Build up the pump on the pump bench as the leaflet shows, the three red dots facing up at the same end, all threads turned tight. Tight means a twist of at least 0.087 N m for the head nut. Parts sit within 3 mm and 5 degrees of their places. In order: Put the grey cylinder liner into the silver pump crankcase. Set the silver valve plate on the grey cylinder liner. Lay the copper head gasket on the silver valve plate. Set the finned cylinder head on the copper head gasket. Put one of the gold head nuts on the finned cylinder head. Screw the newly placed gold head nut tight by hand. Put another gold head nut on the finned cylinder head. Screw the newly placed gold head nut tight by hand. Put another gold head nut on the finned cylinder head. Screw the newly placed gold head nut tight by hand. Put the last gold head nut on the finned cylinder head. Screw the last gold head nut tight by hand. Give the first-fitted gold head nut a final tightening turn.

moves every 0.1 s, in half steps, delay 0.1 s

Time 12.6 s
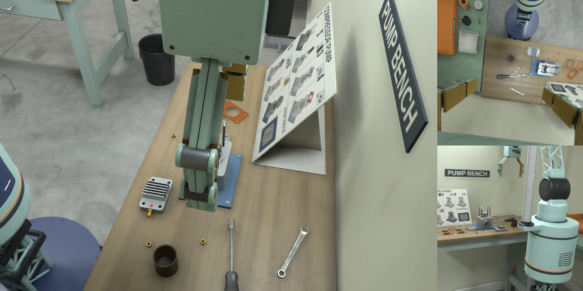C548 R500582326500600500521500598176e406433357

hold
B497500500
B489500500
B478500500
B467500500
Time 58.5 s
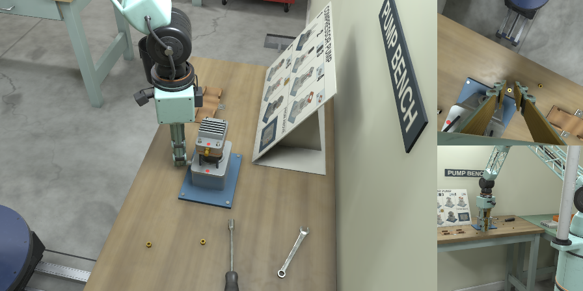C548 R476674402500600500489500599024e409493399

hold
R500500500500500500483
hold
hold
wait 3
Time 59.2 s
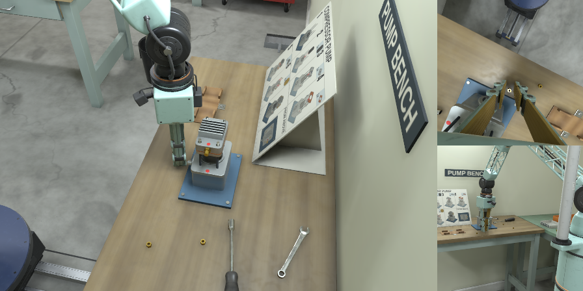C548 R476674402500600500489500599020e409493399

hold
hold
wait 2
R500466500
R502430499500502500500
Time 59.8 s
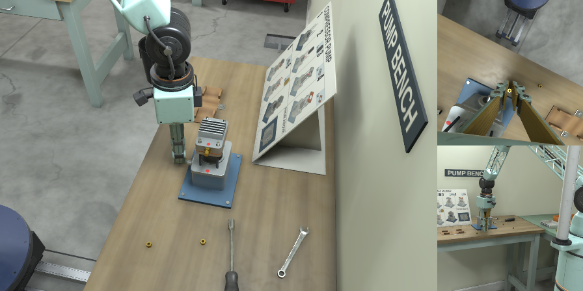C548 R476674402500600500489500599009e409493399

R504402501500510500500
R510396499500522500500
R518392499501540502500
R524394497501556502500
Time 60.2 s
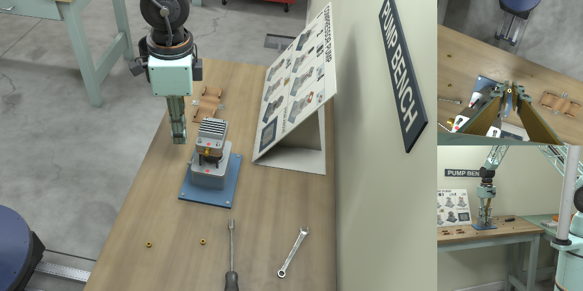C548 R478652402501600500501500600009e400480399

R528412496501564502500
R528424496501566502500
R531434498501568502500
R531440500501568502500
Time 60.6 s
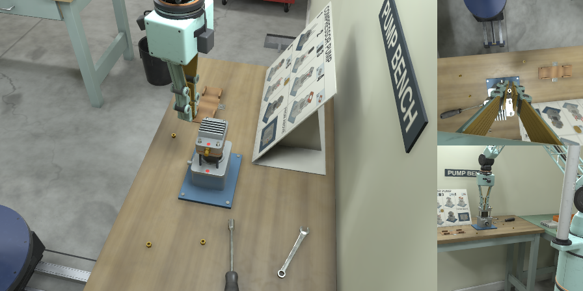C548 R484633401501600500548500588009e393472398

R531446498501568502500
R531456498500568500500
R531480498500566500500
R527508499500562500500
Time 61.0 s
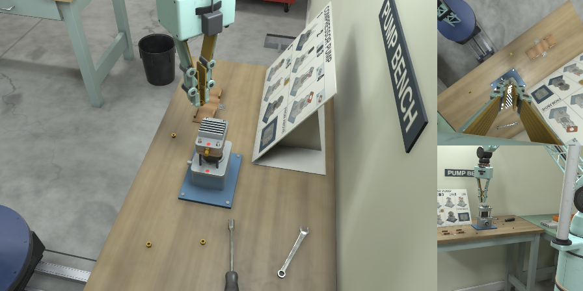C548 R491622401500600500585500552009e392471397

R518538499500540500500
R508552500499516498500
R504536499499504498500
R500512500
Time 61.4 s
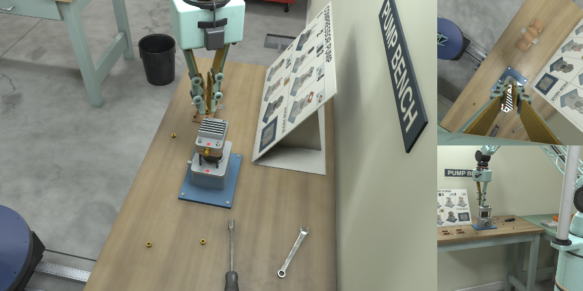C548 R494630400499600500596501529009e397477397

hold
hold
hold
R498502501
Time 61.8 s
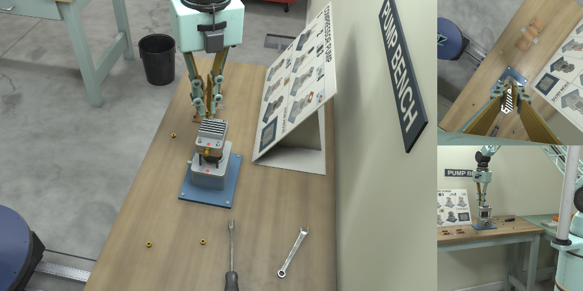C548 R494630400500600500596500529009e398477397

R498504501
R500506500
R500506500
R500506500
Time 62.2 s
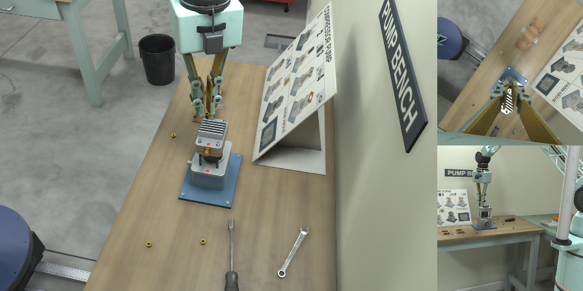C548 R494631401500600500596500529009e398477397

R500506500
R500508500
R500508500
hold
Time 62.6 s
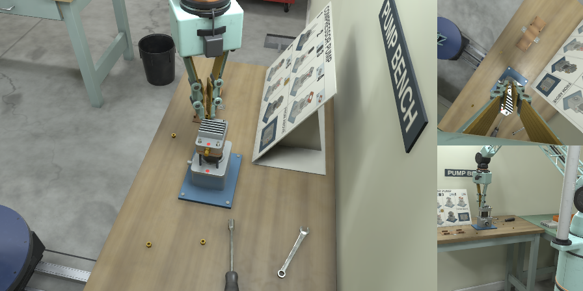C548 R494632401500600500596500529009e398478397

R500502500
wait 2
R502502501500528500500
R504502501500556500500
R506502500500566500500
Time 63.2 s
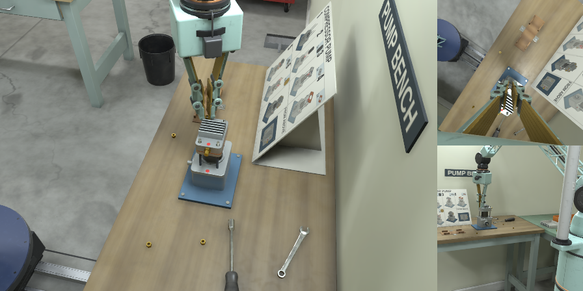C548 R494633401500600500598500521009e399478397

R506502500501566498500
R506502498501566498500
R506502498500564500500
R505502496500564500500
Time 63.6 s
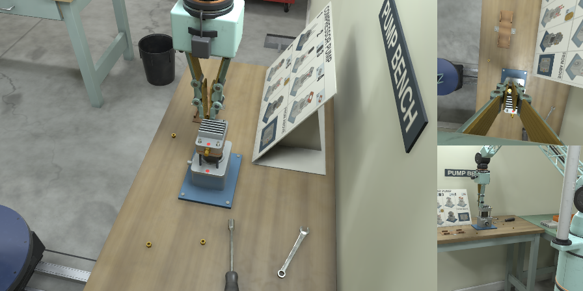C548 R495633401500600500596500471009e399479397

R503502497499560498505
R501502498499538498500
hold
R500500500
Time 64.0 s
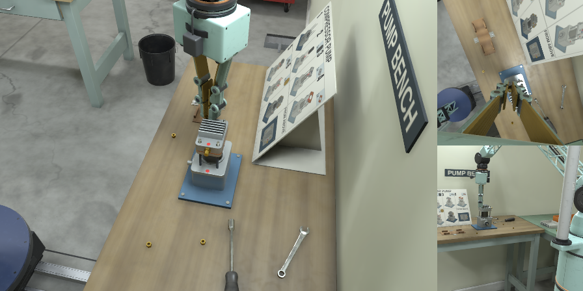C548 R496633400500600500576500435014e400480397

R501498502500494500500
R499498502500466500500
R494500502500438500500
R492500502500424500500
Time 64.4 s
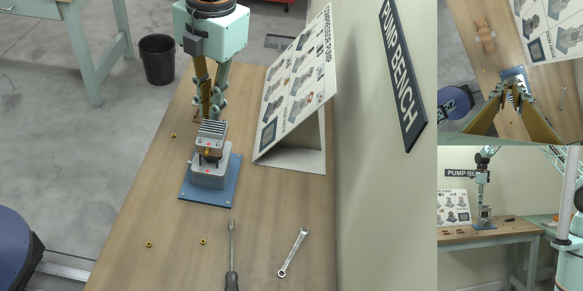C548 R496633400500600500583500444015e400480397

R494500502500422500500
R494502502500422500500
R492502500500422500500
R491502498501424502500
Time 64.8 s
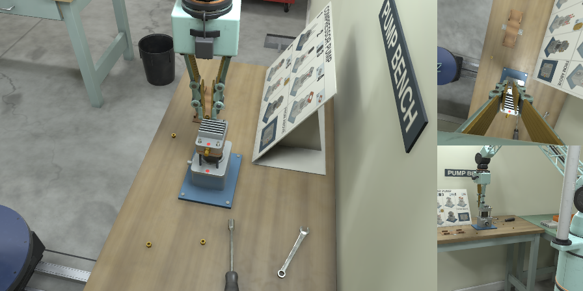C548 R495633401500600500600500500015e399479397

R493502498501436502494
R500502500500490500500
R505500503500548500500
R507500502500574500497
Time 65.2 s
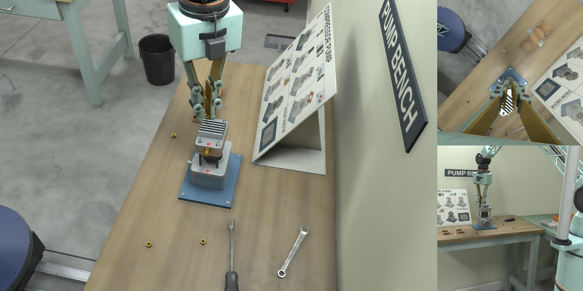C548 R493634400500600500593500537010e399478397

R508500500500578500500
R508500500500578500500
R506500498501578498500
R506500498501578498500
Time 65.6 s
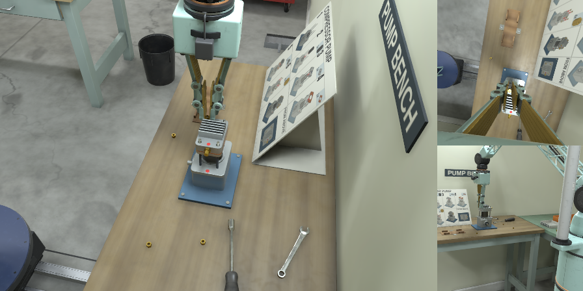C548 R495634401499600500598501479010e400480397

R505500496499566498505
R500500500499510498500
R495500504499452498500
R492500502500426500500
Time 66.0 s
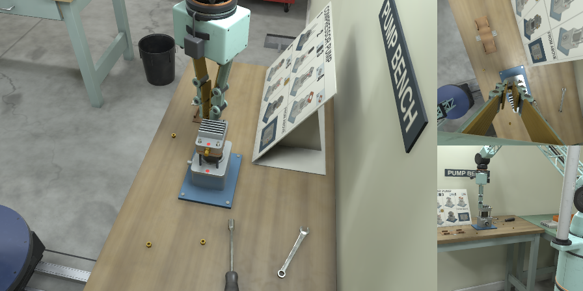C548 R496634400500600500583500444015e400480397

R492500502500420500500
R494498500500422500500
R494498500500424500500
R494500500500422500500
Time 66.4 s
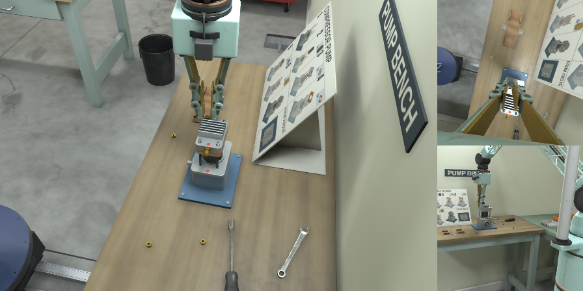C548 R495633400500600500600500499015e399479397

R493500498500434500494
R498500501500490500500
R504500501500550500500
R509500502501574502500
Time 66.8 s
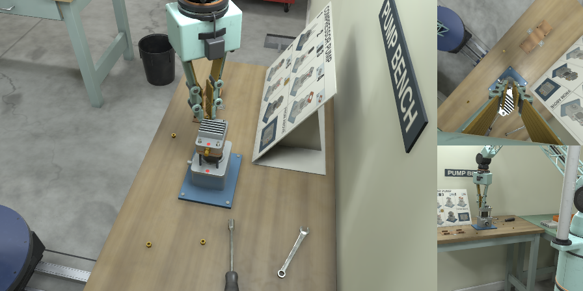C548 R493633400501600500593499537015e398478397

R508500500500578500497
R506502500499578498500
R506500498499578498500
R506500498500578500500
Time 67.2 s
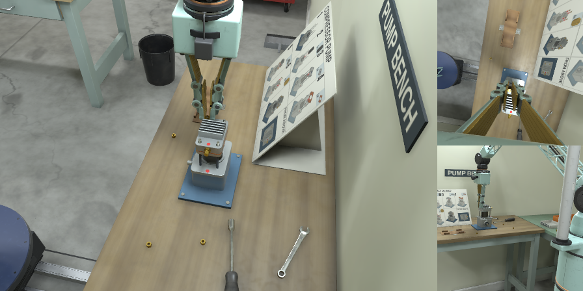C548 R495633401500600500598500479010e400480397

R505500496499566498505
R500500500499510498500
R494500502499452498500
R493502504500426500500
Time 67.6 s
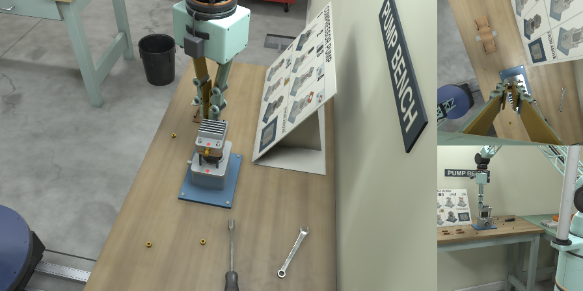C548 R496633400500600500583500444015e400480397

R492500502500420500500
R494500502500422500500
R492498500500422500500
R493500498500422500500
